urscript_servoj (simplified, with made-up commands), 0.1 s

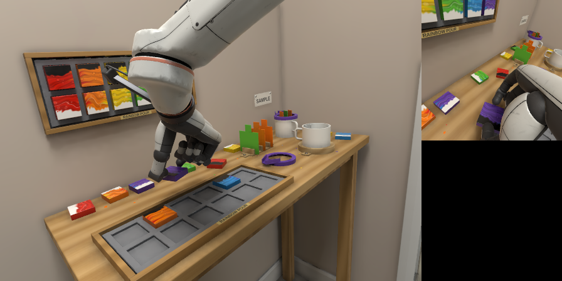R joints -33 -4 121 -66 59 110, 571 180 70, 33 23 -91, 57 -82 0, 26, tips 23 33 156, 24 97 156, 9 64 89, -14 60 80, -31 59 72. Torso joints 326. Base. Camera 44 326 280, 87 -42 -26, -45 -89 -10
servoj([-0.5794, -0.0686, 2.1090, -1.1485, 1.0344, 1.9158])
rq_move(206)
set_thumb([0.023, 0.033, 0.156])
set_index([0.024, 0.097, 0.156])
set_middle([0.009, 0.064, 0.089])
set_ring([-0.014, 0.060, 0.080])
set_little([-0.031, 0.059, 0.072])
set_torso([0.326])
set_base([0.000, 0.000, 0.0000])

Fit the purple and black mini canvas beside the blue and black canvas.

servoj([-0.5966, -0.0236, 2.0643, -1.1904, 1.1933, 1.9881])
rq_move(234)
set_thumb([0.023, 0.038, 0.154])
set_index([0.025, 0.091, 0.154])
set_middle([0.009, 0.063, 0.090])
set_ring([-0.014, 0.060, 0.079])
set_little([-0.030, 0.059, 0.073])
